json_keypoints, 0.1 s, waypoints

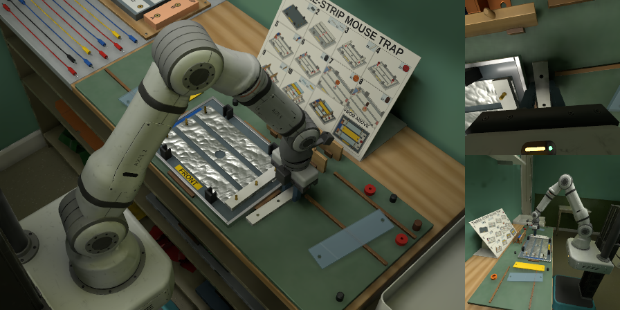R 502 -114 26, 0 0 -100, -3 -100 0, 25. Base. Camera -121 -663 1181, 39 49 -78, 77 -63 -1
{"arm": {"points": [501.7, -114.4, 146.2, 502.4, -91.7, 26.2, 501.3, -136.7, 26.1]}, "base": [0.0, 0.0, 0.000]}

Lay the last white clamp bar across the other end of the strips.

{"arm": {"points": [498.6, -76.3, 197.4, 499.1, -58.7, 77.5, 497.9, -92.7, 77.3]}, "base": [0.2, 0.0, 0.000]}
